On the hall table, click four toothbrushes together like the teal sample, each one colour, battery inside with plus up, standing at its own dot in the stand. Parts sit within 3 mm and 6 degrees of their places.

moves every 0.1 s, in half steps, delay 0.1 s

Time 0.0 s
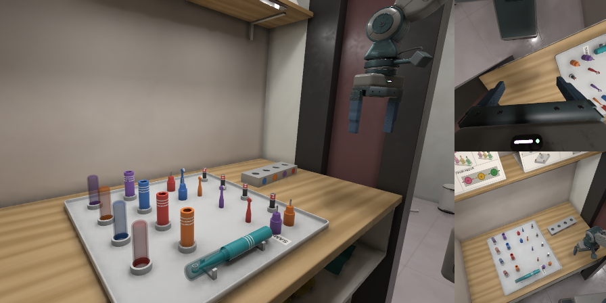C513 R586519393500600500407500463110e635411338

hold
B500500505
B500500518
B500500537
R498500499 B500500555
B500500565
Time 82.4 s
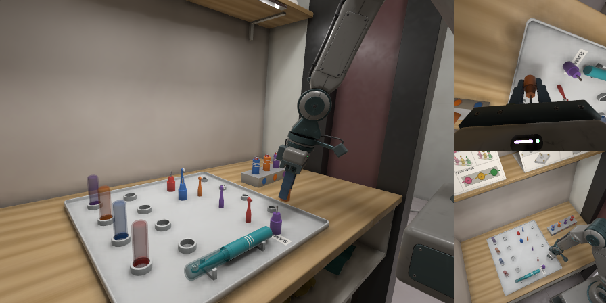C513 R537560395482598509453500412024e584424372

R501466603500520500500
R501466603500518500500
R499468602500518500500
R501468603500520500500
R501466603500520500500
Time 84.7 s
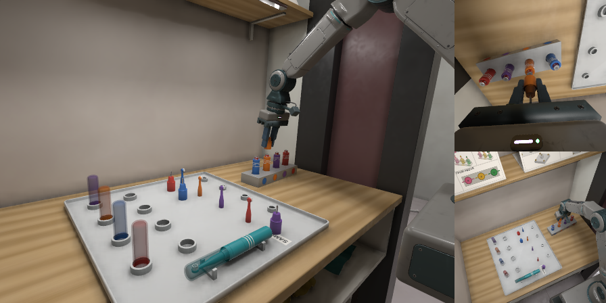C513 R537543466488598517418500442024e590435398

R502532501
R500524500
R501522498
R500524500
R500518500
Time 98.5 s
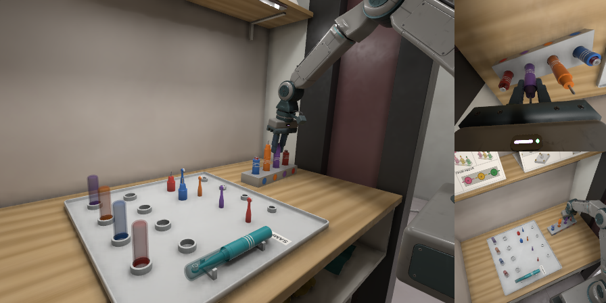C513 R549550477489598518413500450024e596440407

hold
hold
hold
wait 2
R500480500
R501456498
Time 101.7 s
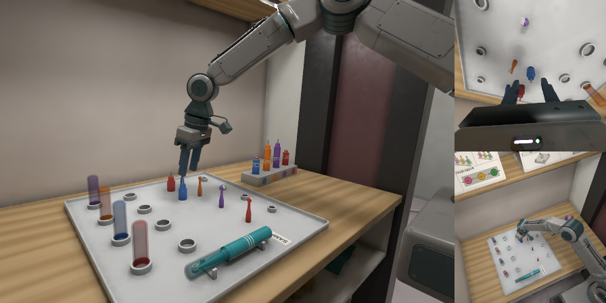C513 R472553410481598508460500408045e557452385

hold
hold
hold
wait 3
R499514502
R497528503
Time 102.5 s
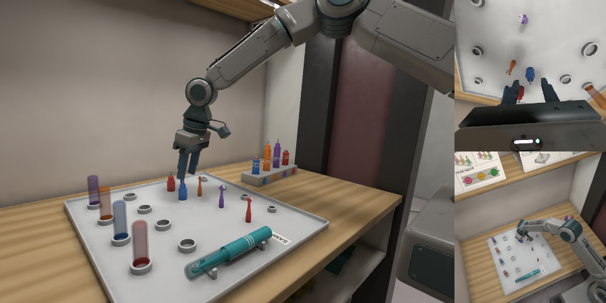C513 R471556410481598508460500408045e556453385

R495542503
R490546505
R489548504
R490542502
R494532500
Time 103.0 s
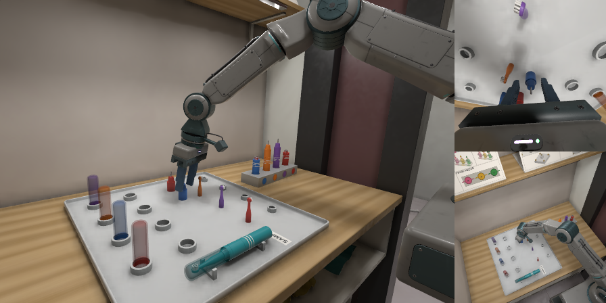C513 R470566411481598508460500408045e552460387

R496522502
R497510503
hold
hold
R500500500500500500460
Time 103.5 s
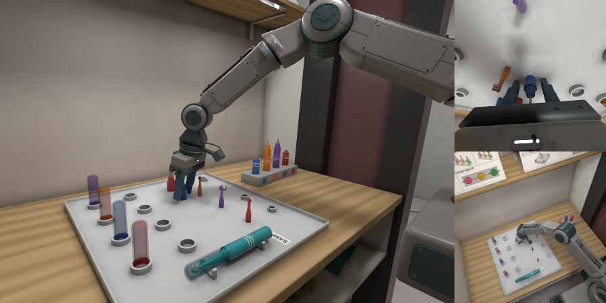C513 R469571411481598509460500408045e550463387

R500500500500500500460
R501500498500500500463
hold
hold
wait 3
R502480501
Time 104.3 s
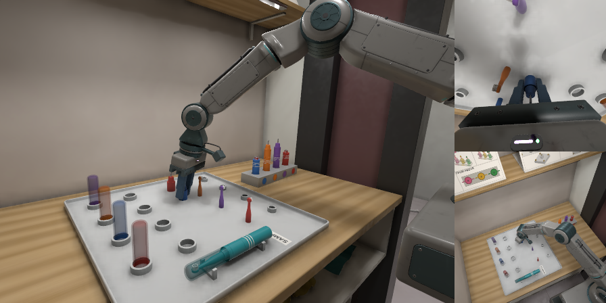C513 R469571411481598509460500408024e550463387

R502458501
R506428505
R515412510
R532410525500506500500
R552422537498512499500
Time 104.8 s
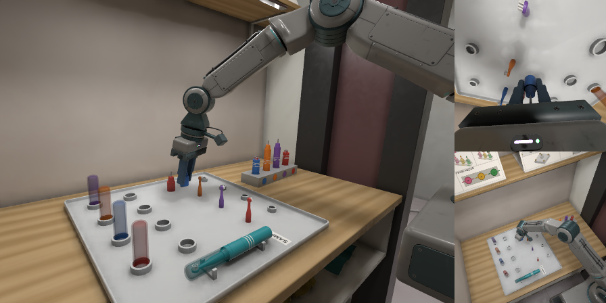C513 R470558412481598509460500408024e555455386

R571446553498518499500
R582468561500520500500e558456521
R587480565500520500500e557462523
R588482566500518500500
R588482566500518500500
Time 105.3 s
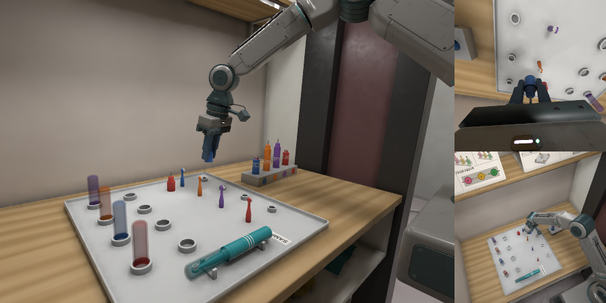C513 R486546423482598511448500414024e569442390

R588482566498520499500
R587480565498520499500
R587482565500520500500
R582484561500522500500
R575488557500522500500
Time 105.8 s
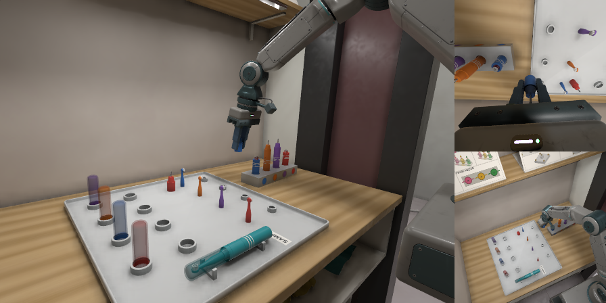C513 R511541442484598514433499426024e582435393

R563498546500514500500
R550506537501506498500
R529516522
R512522508
R502516501500500500500
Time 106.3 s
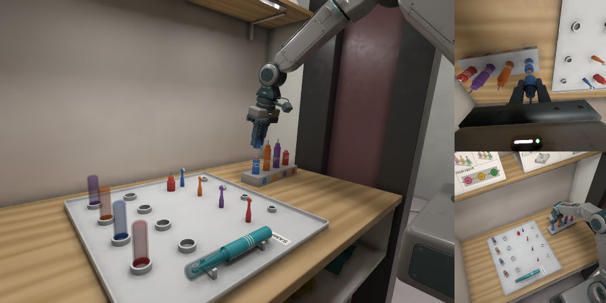C513 R526541453486598516425500434024e589433395

hold
hold
hold
hold
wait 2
R498516499
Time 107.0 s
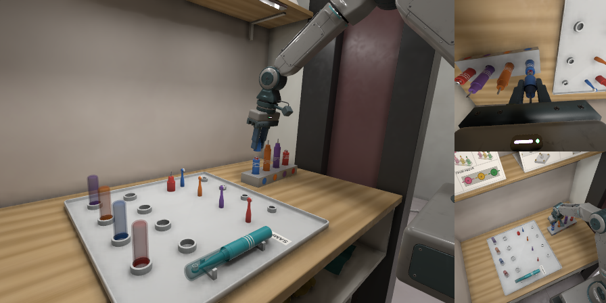C513 R526543453486598516425500434024e588434396

R498530499
R498534499
R500524500
R500522500
R501528498
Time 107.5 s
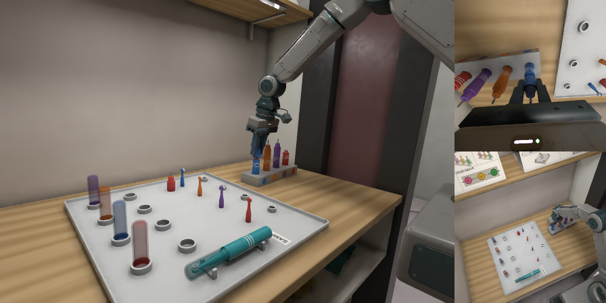C513 R526548453486598516425500434024e587436398

R501530498
hold
hold
R500516497
R500502497
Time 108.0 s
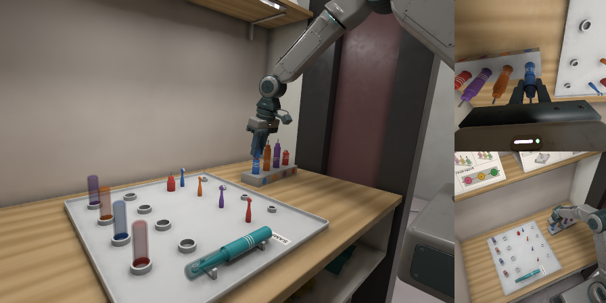C513 R526548454485597518425501434024e586436398

R500488500
R503472500
R502466501
R500476500
R500490500
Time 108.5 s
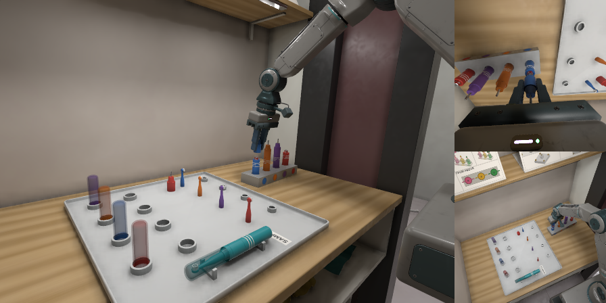C513 R526544453486598516425500434024e588435396

hold
hold
hold
hold
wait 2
R499516502
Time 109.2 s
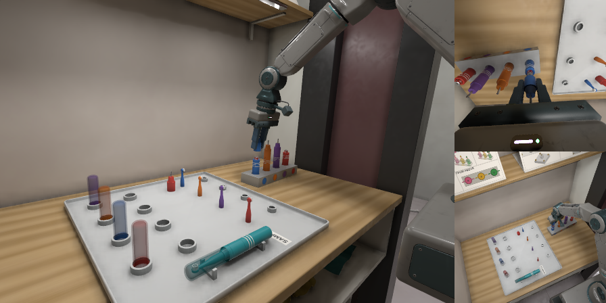C513 R526543453486598516425500434024e588434396

R497532500
R497534500
R500526500
R503524500
R503530500
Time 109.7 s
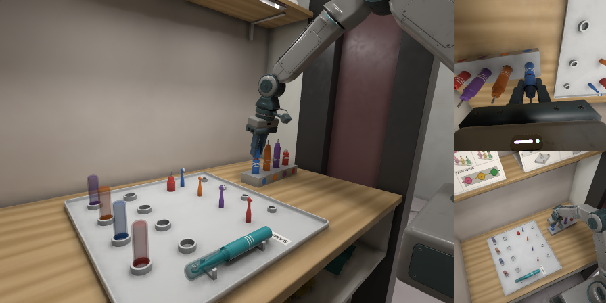C513 R526548453486598516425500434024e586436398

R500532500
hold
hold
R500518497
R500504497
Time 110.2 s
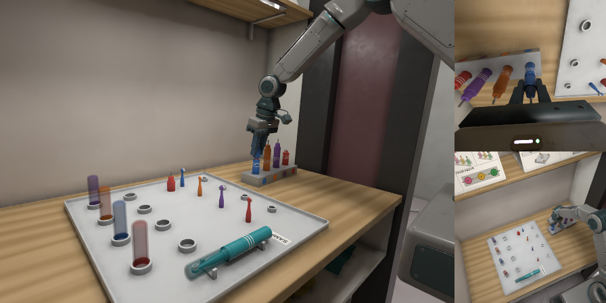C513 R526548454486597517425501434024e586437398

R500488500
R500474500
R500468500
R501474498
hold
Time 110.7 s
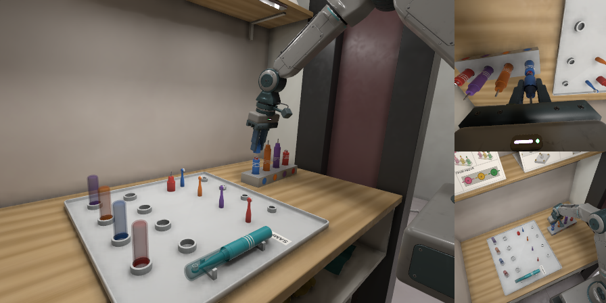C513 R526544453486598516425500434024e587435396

R500496500
hold
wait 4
R502516501
R502530501
R500534500
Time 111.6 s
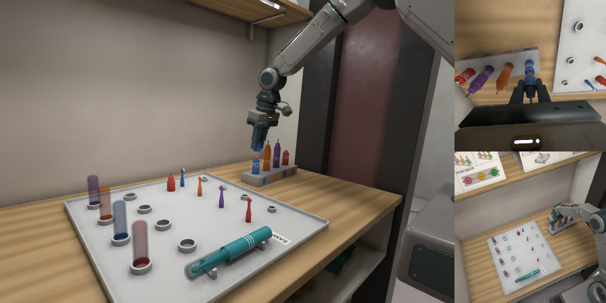C513 R526544453486598516425500434024e588434396

R500526500
R500526500
R502530501
R500522500
hold
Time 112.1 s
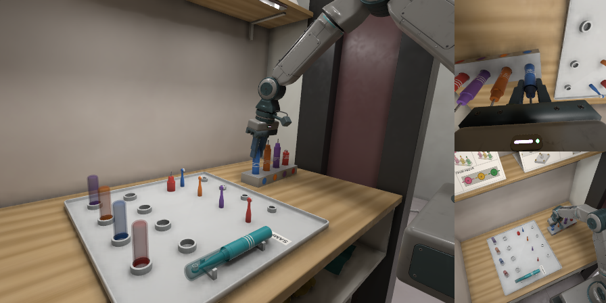C513 R526550453486598516425500434024e586437398

hold
R502506501
R503494500
R503488500
R502484501
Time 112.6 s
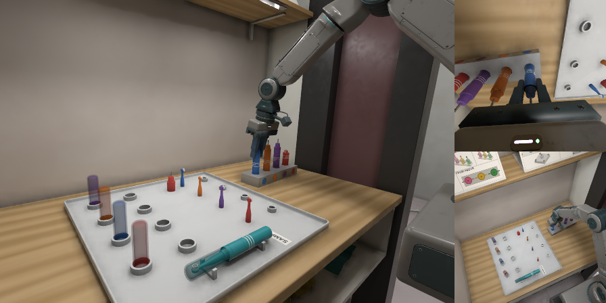C513 R526550453486598516425500434024e586437398

R500490500
hold
hold
hold
hold
R501506498
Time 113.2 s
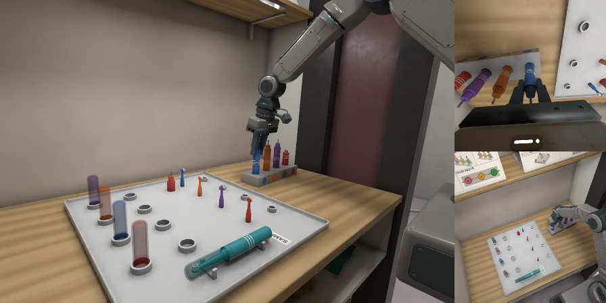C513 R526548453486598516425500434024e586436398

R501510498
R500512500
R500510500
hold
R501504498500500500517
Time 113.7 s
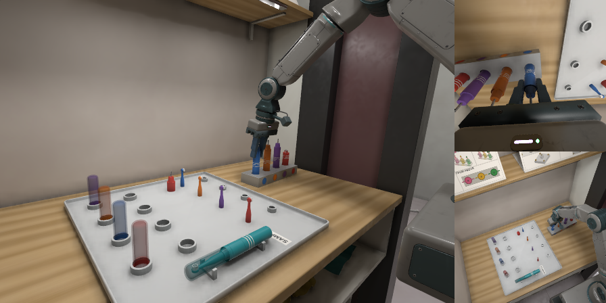C513 R526550453486598516425500434024e586437398

hold
R500502500
hold
hold
hold
R500480500
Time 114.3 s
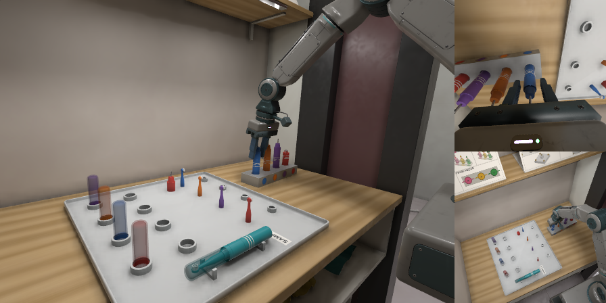C513 R526551453486598516425500434041e585437398

R500458500e519484493
R502432501
R500420500
R490424494
R476442488500500500496
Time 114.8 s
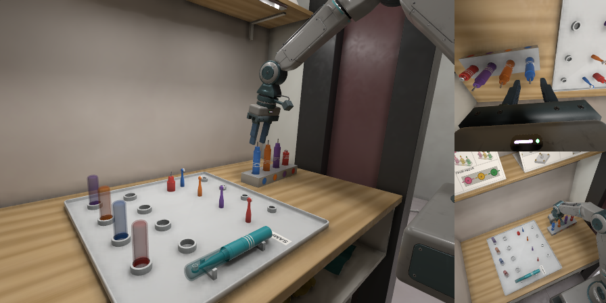C513 R526536453486598516425500434041e590433395

R450474478498496499500
R424502466498492499500
R406522459500490500500
R405530457500492500500
R405532457500492500500
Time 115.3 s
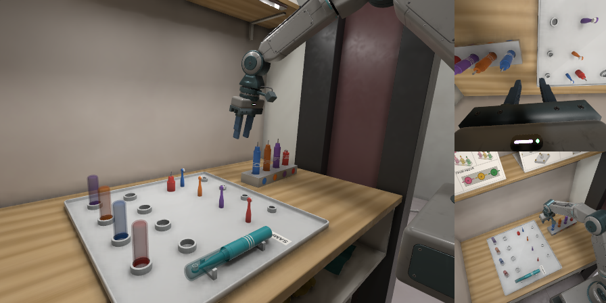C513 R509534446485598515429500430037e583434392

R405534457500490500500
R403534456502490501500
R405532457500492503500
R405532457499492502500
R405532457500490500500
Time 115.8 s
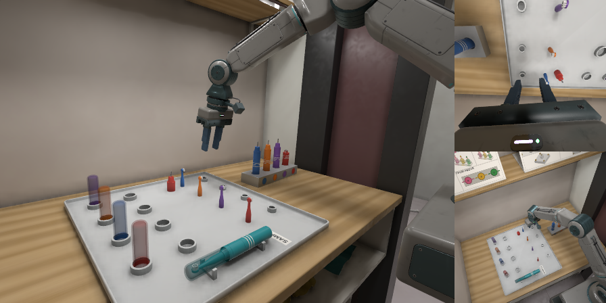C513 R484542435484598513434500425037e567446391

R409534458500490500500
R416532462502490501500
R431536472
R448536481
R470532492
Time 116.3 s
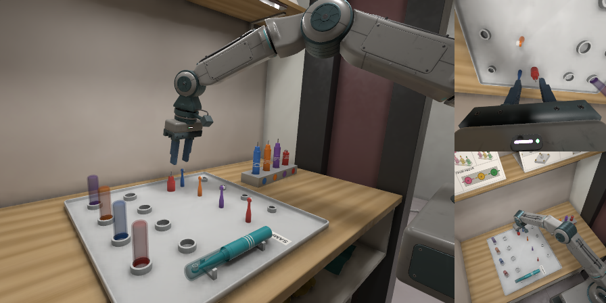C513 R462552425484598512440500420037e551463388

R487524500
R497514503
hold
hold
hold
hold
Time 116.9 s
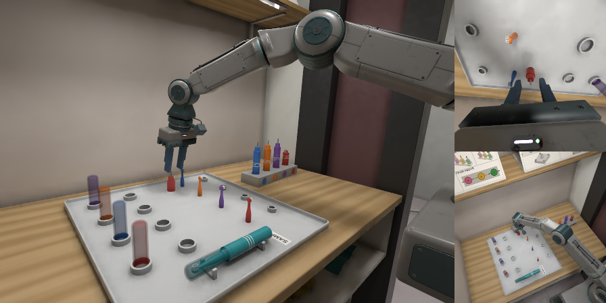C513 R460556425483598513440500420037e547469388

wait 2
R499514502
R495528503
R490542505
R490546505
R492548506
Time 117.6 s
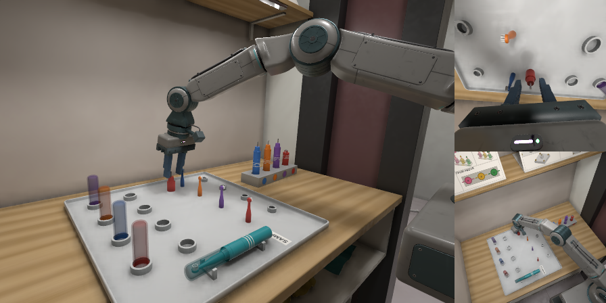C513 R458562426484598512440500420037e546473388

R492544506
R493534505
R496522502
R499510502
hold
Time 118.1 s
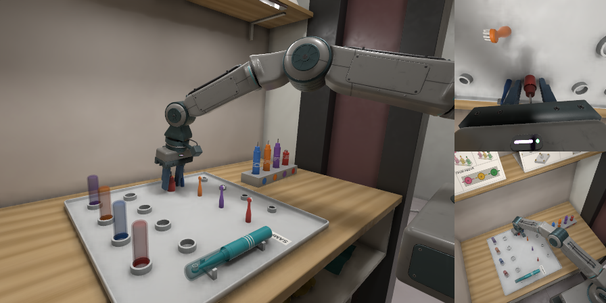C513 R457571427483598513440500420037e543482389

hold
R503500500500500500463
hold
R500500500
hold
hold
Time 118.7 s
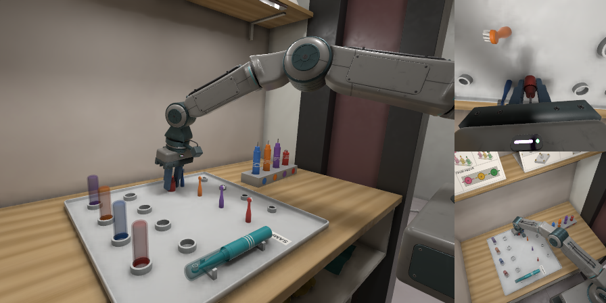C513 R457571427483598513440500420024e543482389

hold
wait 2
R500480500
R502458501
R509428505
R518412510
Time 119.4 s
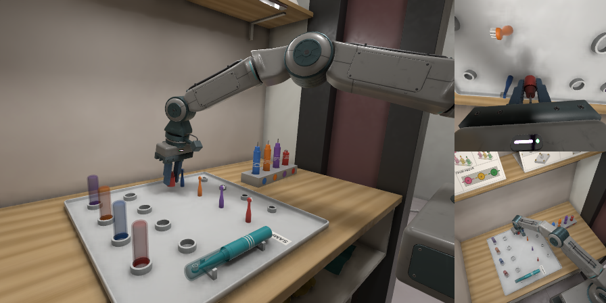C513 R457566427483598513440500420024e544480389

R536406520500502500500
R556420533498506499500
R577444545498510499500e559428527
R589466553500510500500
R594476557500510500500
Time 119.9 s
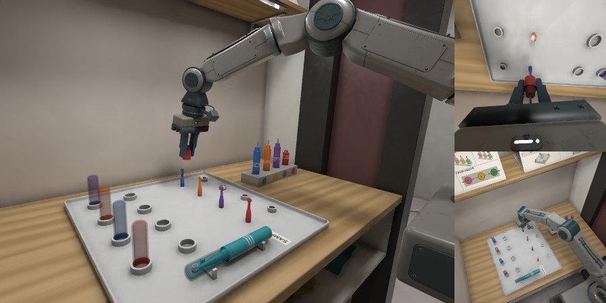C513 R468547433484598513437500422024e554461391

R595478555500512500500
R593480554498512499500
R593480554498510499500
R594478557500510500500
R595478555500510500500
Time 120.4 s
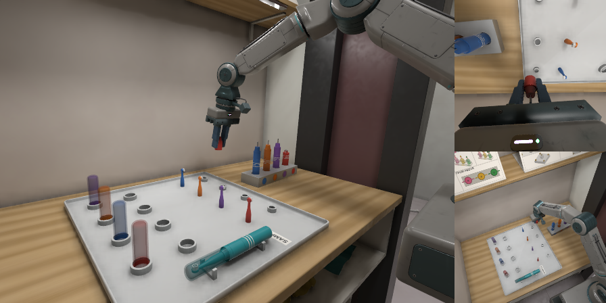C513 R495541449485598514429499429024e570448397

R593478554500512500500
R593480554498512499500
R595480555498510499500
R595480555501510498500
R594478557501510498500
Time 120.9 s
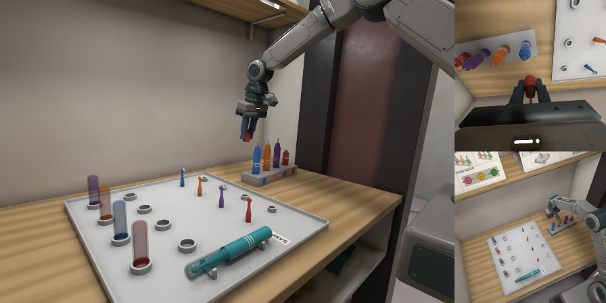C513 R520536464486598516423499437024e584440400

R593480554500510500500
R592480556500512500500
R595480555500512500500
R593480554500512500500
R590486554500512500500
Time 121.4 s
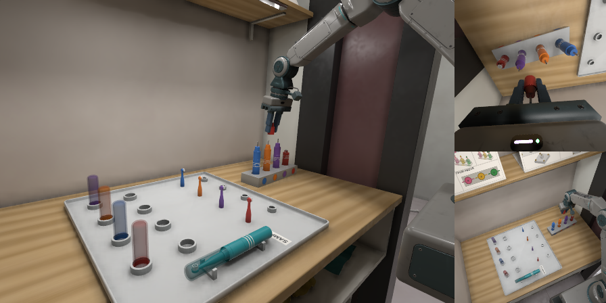C513 R544530478488598517416500445024e597435402

R580510548500510500500e536508523
R562536538500506500500e529518528
R539554523e513522527
R519558511e502522523
R507548504e496516517
